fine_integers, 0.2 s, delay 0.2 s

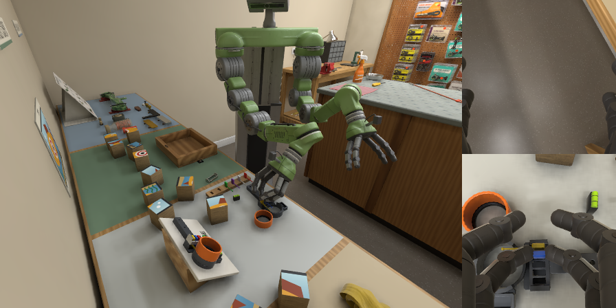R 684 -146 931, 30 -64 -71, -91 -42 0, 22, tips 18 -19 147, 18 19 147, -18 12 145, -18 -12 145. L 663 230 1021, 70 12 -71, 17 -98 0, 126, tips 18 74 147, 18 -74 147, -18 -74 147, -18 74 147. Base. Camera 1262 -306 1430, -86 8 -50, 10 100 0
68434,-14583,93052,21714,-13863,8960,2199,1848,-1921,14705,1842,1878,14687,-1842,1210,14486,-1842,-1238,14458,66286,23030,102122,-28300,-2463,-11765,12610,1842,7400,14658,1842,-7407,14654,-1842,-7408,14654,-1842,7407,14654,0,0,0

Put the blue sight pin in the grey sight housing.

68520,-14594,92462,21717,-13861,8957,2211,1848,-1885,14715,1842,1909,14722,-1842,-673,13591,-1842,643,13567,66284,23017,102127,-28297,-2461,-11767,12610,1842,7400,14657,1842,-7408,14653,-1842,-7408,14653,-1842,7408,14653,-6,-3,-2
